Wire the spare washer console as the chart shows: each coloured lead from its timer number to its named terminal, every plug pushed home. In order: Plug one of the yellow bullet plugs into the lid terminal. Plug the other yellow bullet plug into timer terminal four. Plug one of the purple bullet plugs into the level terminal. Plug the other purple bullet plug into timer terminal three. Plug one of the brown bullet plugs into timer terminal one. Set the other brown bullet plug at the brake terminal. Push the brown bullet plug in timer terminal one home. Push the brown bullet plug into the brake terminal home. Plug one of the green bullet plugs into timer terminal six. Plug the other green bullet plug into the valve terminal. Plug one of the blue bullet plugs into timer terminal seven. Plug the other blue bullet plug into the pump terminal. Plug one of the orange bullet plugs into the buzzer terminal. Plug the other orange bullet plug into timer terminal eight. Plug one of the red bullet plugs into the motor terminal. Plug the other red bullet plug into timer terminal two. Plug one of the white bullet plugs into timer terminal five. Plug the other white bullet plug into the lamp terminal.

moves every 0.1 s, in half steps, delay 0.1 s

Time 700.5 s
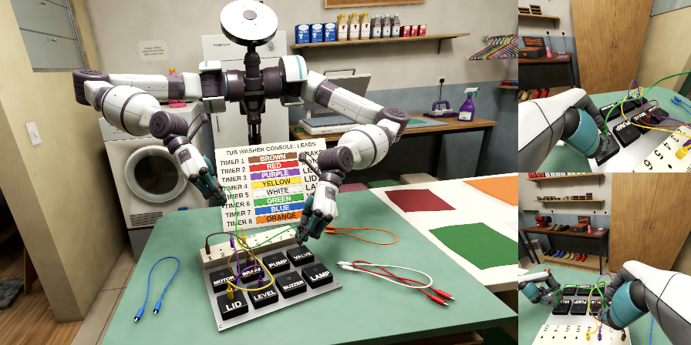C521 R467582427550586506512500401000t521546653i524573655m509556579e346509517 L520616422446584494490500599000t522455653i524429655m509445579e627565534

L500502502
L498506500502500500500
L496510500502500502500
L494512500502500502500
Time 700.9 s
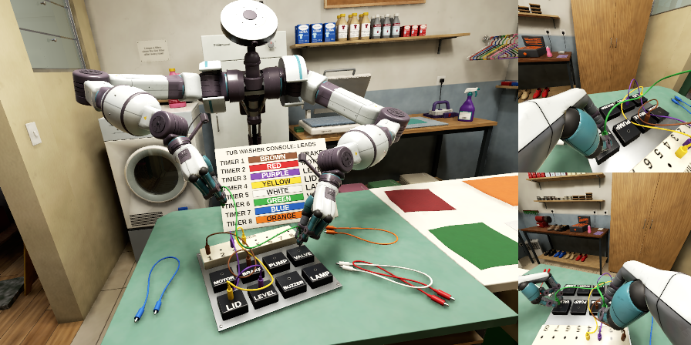C521 R467582427550586506512500401000t521546653i524573655m509556579e346509517 L520616422446584495490500599000t522455653i524429655m509445579e627565534

L496512502
L498510500
L500512500
L500514500
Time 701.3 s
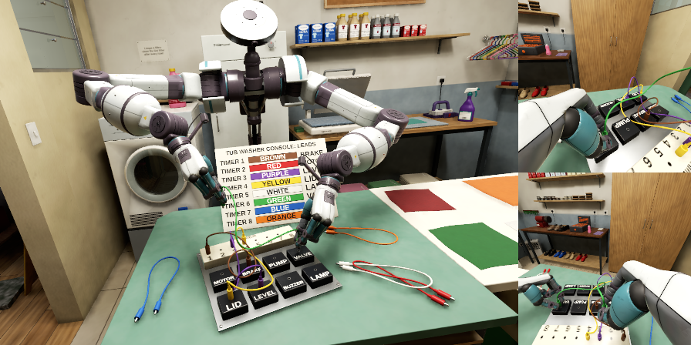C521 R467582427550586506512500401000t521546653i524573655m509556579e346509517 L519619422445583495490499599000t522455653i524429655m509445579e626566534

L500514500
hold
hold
hold
L502508500
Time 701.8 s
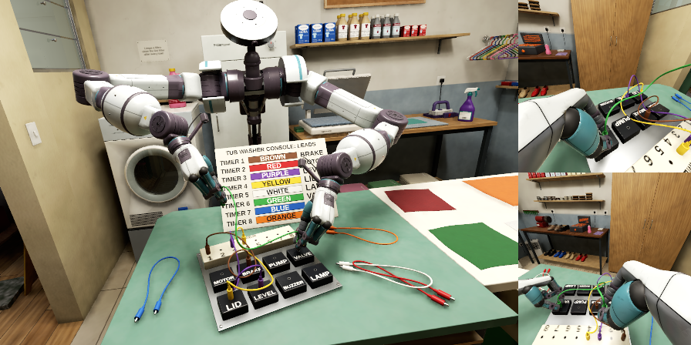C521 R467582427550586505512500401000t521546653i524573655m509556579e346509517 L519620422445583495490499599000t522455653i524429655m509445579e626567534

L502512500
L502514500
L500516500
L500518500
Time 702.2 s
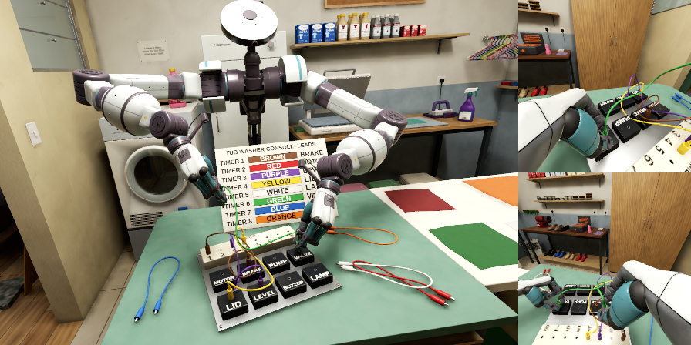C521 R467582427550586505512500401000t521546653i524573655m509556579e346509517 L519621422445583495490499599000t523455653i524429655m509445579e626568535

L500520500t501481493
L502522500
L502524502
L502522502
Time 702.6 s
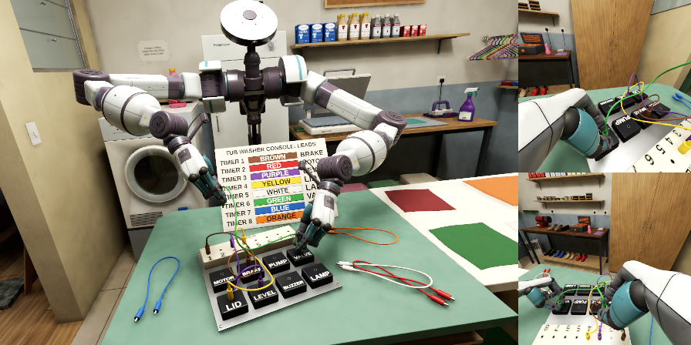C521 R467582427550586505512500401000t521546653i524573655m509556579e346509517 L519623422445583495490499599000t524455653i524429655m509445579e626568535

hold
hold
R514500503 L500508500t500483494i503517493
R534500510 L500502500500500500500t500493498i501508498
R563502519t503521493 L500502500t501500500i500501500e504494498
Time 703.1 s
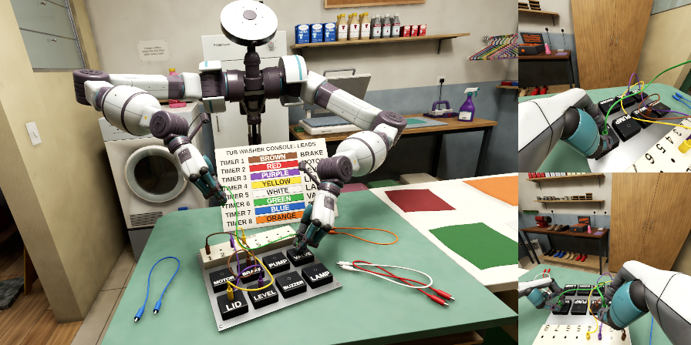C521 R468582427550586505512500401000t521546653i524573655m509556579e347509516 L519623422445583495490499599000t523455653i524429655m509445579e626569535

R585506527 L502500500t501500500i500499500e502492498
R596528533 L502498500t501501500
R594550533500502500500e555532445 L504492500i500500499
R573584528500502500500e549552453 L506484500t500502500i500499500
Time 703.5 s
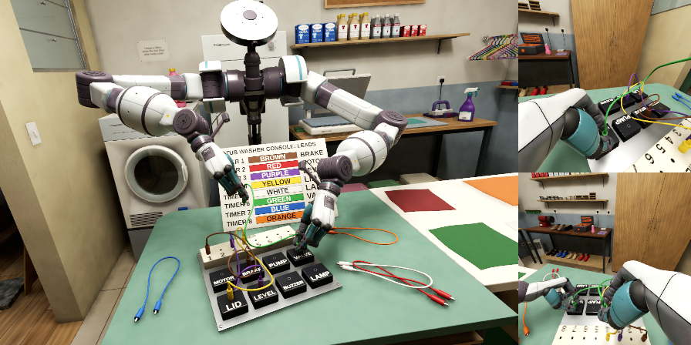C521 R485584433550586506512500401000t521547653i524573655m509556579e354511508 L519622422444583494490500599001t524457653i524426655m509445579e626568535

R547600517e538566466 L510470501t499506500i499495500m500500502
R524598507e523566481 L514448501t499509500i499491500
R508586504e515556491 L520434503t498507500i499493500m500501508
R498562502 L530414504m500501505
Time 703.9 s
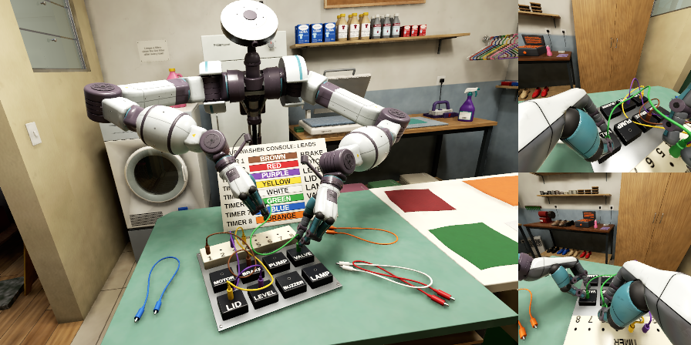C521 R496604437550587506511500401000t521547653i524573655m509556579e363523500 L521616422444583494490500599009t523462653i523421655m509445580e628565535

R498542502 L538400506t499501500m500500509
R500524502 L544396510e533442514
R500514500 L549402515500500498500m500500506e535440520
L563420523500500494500
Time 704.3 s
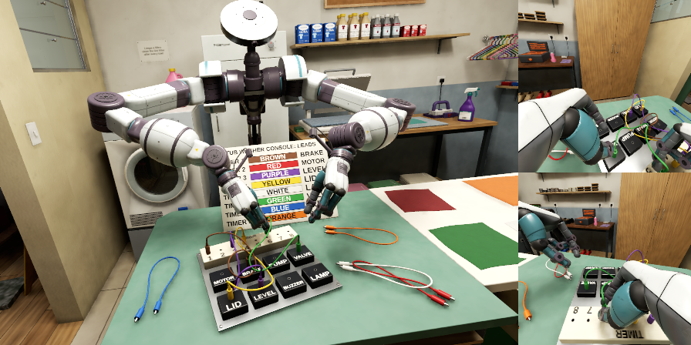C521 R496614437550586505511500401000t521547653i524573655m509556579e364530500 L530593424445583494489500599014t522466653i523418655m509445590e637551539

L572444532502500492500
L568494534502500492500
R500500500 L555536529502500494500
L531552516
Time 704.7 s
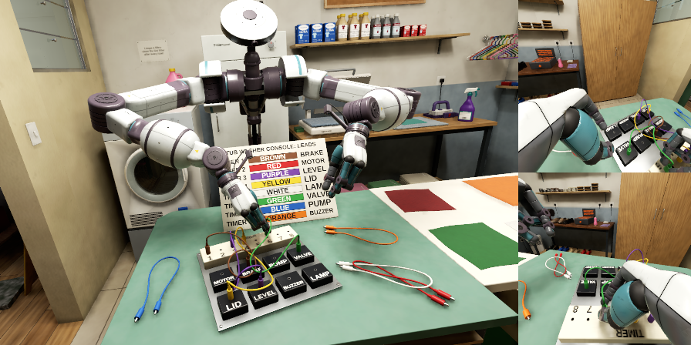C521 R496614437550586505511500401000t521547653i524573655m509556579e364530500 L543584429449586494489501599014t522466653i523418655m509446592e643546547

L510536503
L498520500
L498508500
hold
